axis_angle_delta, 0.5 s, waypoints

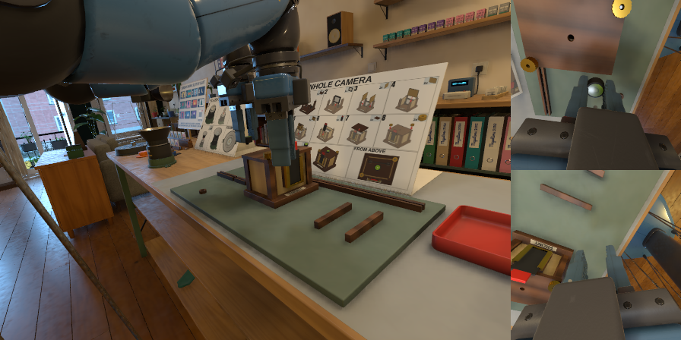R 415 -81 144, 0 -1 -100, -84 -55 0, 30. L 475 108 155, -1 1 -100, -100 6 1, 24. Base. Camera 147 -376 240, 55 78 -28, 79 -60 -11

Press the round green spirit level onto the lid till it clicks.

right position: 0.0 0.0 0.0
left position: 4.0 -5.3 -1.5; rotation: 0.00 -0.01 1.00 23.8; gripper: 0.0
base: 0.0 0.0 0.0
